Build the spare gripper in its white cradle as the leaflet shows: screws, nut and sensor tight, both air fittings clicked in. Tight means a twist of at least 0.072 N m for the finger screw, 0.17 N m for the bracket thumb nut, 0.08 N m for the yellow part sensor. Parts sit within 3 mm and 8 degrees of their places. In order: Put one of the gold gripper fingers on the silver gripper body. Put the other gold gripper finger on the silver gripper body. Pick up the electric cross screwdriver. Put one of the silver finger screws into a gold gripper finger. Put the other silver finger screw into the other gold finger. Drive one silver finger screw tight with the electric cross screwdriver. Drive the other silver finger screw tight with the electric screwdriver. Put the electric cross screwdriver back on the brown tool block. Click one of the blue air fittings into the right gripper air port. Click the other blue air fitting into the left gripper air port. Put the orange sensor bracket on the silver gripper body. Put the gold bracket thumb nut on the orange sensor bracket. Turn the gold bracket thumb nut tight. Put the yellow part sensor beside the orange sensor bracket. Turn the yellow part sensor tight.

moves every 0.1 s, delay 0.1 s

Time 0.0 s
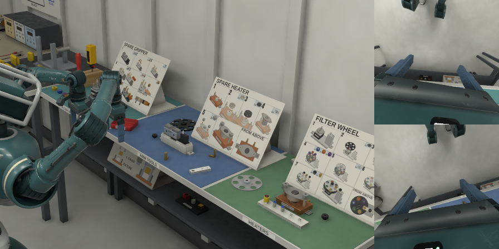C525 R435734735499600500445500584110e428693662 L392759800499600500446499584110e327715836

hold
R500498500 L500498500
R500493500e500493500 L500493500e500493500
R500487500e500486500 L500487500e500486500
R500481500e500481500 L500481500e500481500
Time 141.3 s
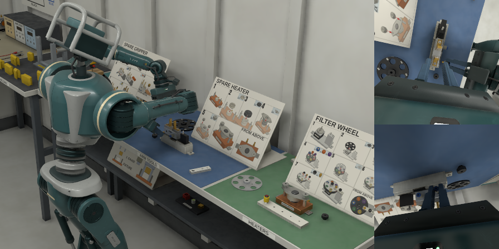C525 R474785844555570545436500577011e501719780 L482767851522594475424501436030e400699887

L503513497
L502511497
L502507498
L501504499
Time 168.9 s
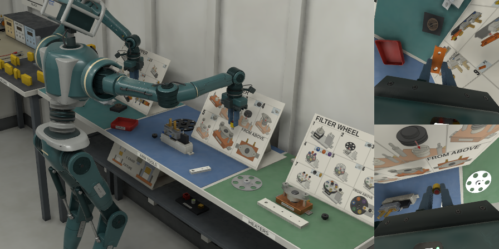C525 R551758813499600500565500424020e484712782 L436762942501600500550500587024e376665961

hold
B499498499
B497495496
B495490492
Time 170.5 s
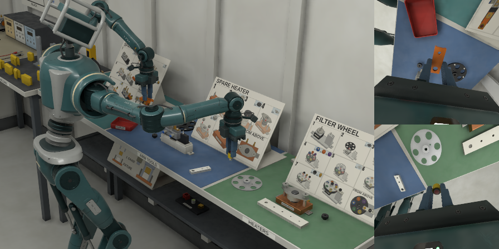C525 R542758735500600500548500412020e469712714 L457762885501600500567500574024e404665914

B482467473
B483469475
B485472477
B487475479
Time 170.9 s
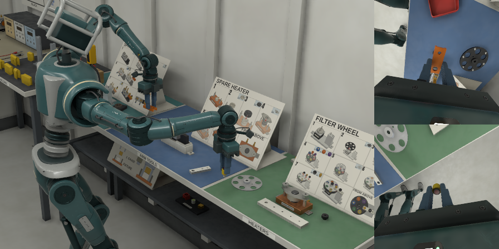C525 R535758705500600500541500409020e460712692 L462762861501600500573500569024e411665895

B488479482
B490483486
B493487489
B496492493
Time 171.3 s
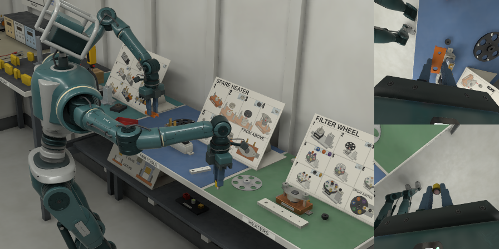C525 R528758687500600500536501407020e454712679 L463762847501600500576499565024e414665885

B498496497
hold
hold
hold
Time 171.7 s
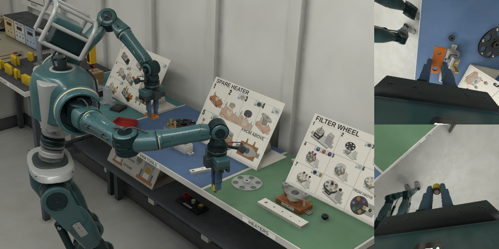C525 R527758684500600500535500406020e453712678 L464762845501600500577500564024e415665883

hold
L506500491
L513501481e513501482
L520502471e520503472
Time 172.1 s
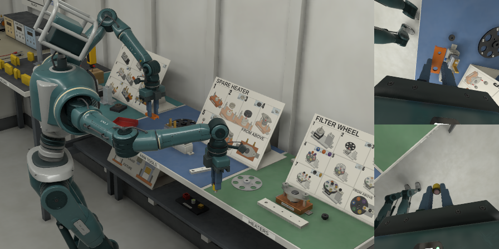C525 R527758684500600500535500406020e453712678 L467762841500600500577500564024e418665880

L527501464e524507467
L533501466
L537502474
L542502485
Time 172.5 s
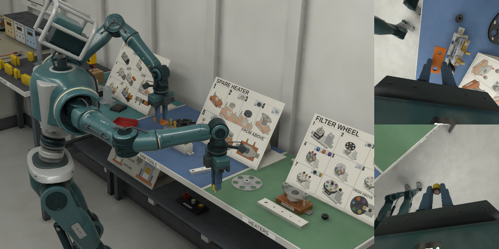C525 R527758684500600500535500406020e453712678 L478763828500600500577500564024e428671867

L545502494
L542505500
L536508503
L525512503
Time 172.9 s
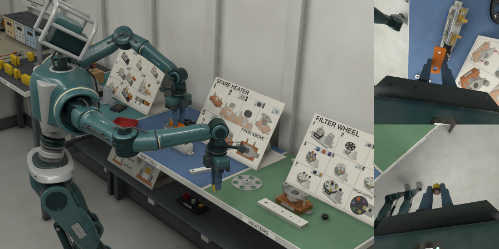C525 R527758684500600500535500406020e453712678 L497765826500600500577500564024e437683860

L514516502
L507516502
L502511501
L500505500
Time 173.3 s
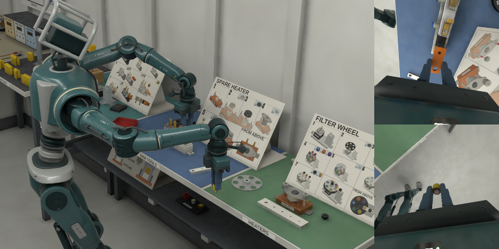C525 R527758684500600500535500406020e453712678 L503771827500600500577500564024e439689858

L500502500
hold
hold
L500501501499500500500
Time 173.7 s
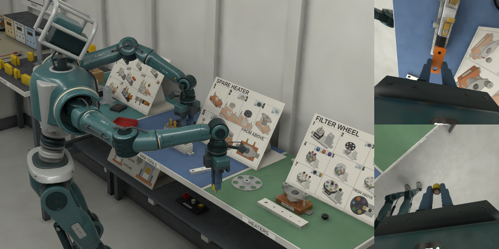C525 R527758684500600500535500406020e453712678 L503772826501600500577499564024e439689858

L500502502
L501503503498500499500
L501503502
hold
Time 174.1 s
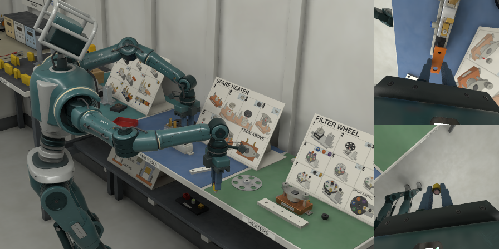C525 R527758684500600500535500406020e453712678 L503773827502600498577500564024e439690859

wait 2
L500500501
L500501501
L500503500
L500505500
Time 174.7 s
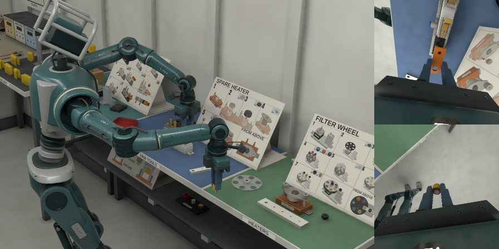C525 R527758684500600500535500406020e453712678 L503774828501600498577500564024e439690859

L500506500
L500507500501500500500
L500507500
L500507500
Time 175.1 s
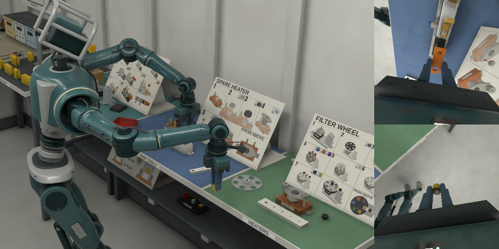C525 R527758684500600500535500406020e453712678 L503777828501600499577500564024e440692859

L500506500
L500504500
L500504500
hold
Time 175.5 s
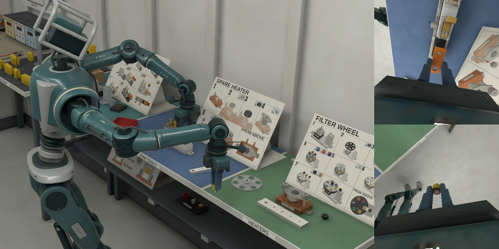C525 R527758684500600500535500406020e453712678 L503778827501600499577499564024e440693858

hold
L500502500
hold
L500501500
L500500500499500500516
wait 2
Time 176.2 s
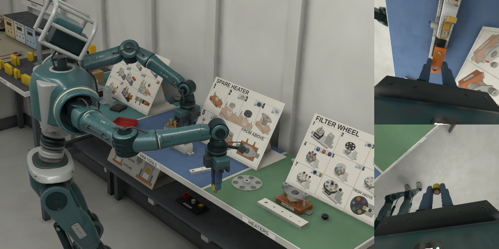C525 R527758684500600500535500406020e453712678 L503778828501600499577500564034e440693859

hold
hold
L500498500
L500495501
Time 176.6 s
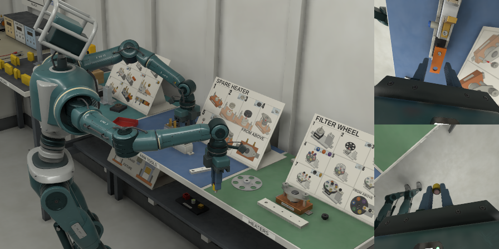C525 R527758684500600500535500406020e453712678 L503778827501600498577500564040e440692859

L500491500
L499487500
L499482500
L500479500
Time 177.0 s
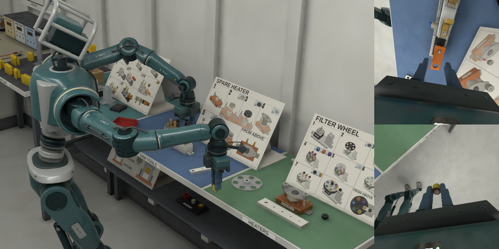C525 R527758684500600500535500406020e453712678 L503771828502600498577500564040e439689859

L500481500
L500485501
L500492501
hold
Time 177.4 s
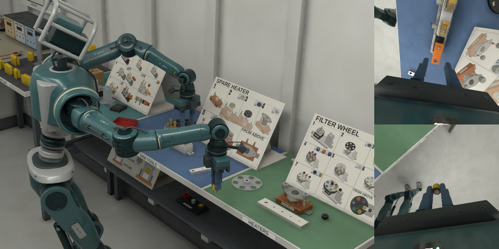C525 R527758684500600500535500406020e453712678 L503766828501600498577500564040e438686860

L500500499
hold
L499499501500500500497
L492497508
L484495516
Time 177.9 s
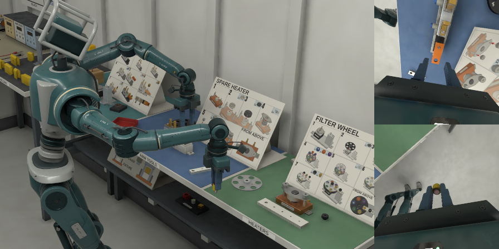C525 R527758684500600500535500406020e453712678 L502765828501600498577500564037e437684861

L473492526
L466490533
L463489536
L462488537
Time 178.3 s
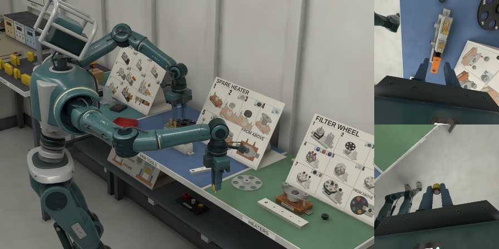C525 R527758684500600500535500406020e453712678 L487761842502600498577500564037e427674876

L462488537501500501500
L462489536
L462489537
L462488537
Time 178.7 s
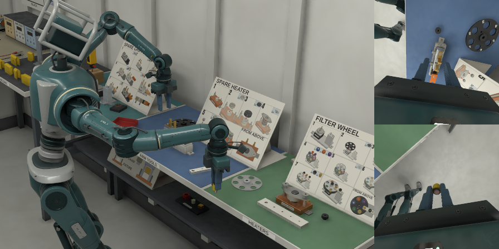C525 R527758684500600500535500406020e453712678 L473757856502600499577500564037e410666890

L462488537e457500535
L461489537e454514542
L462489537e452525543
L462489537e451533540
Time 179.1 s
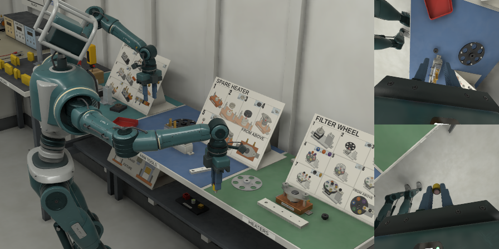C525 R527758684499600500535501406020e453712678 L456751872502600498577500564037e390671907

L462488537e450538535
L463489537e451542529
L463489538e453544521
L462489538e454539513
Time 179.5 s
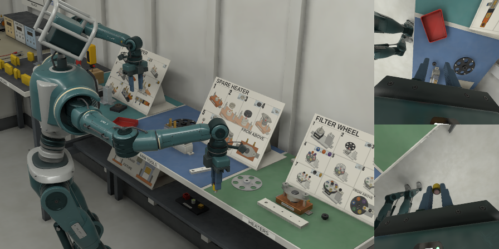C525 R527758684500600500535500406020e453712678 L439746887502600498577500564037e367689920

L461490538
L462493538501500501500
L463500537
L464507536
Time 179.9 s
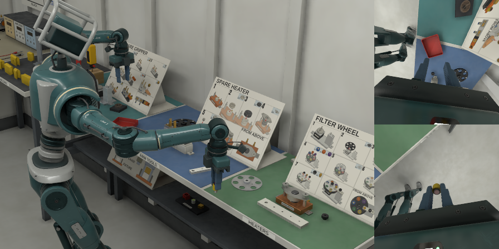C525 R527758684500600500535500406020e453712678 L421743905502600499577500564037e348706921

L463513537
L463517536e468536488
L463520536e468527485
L463521537e467516483
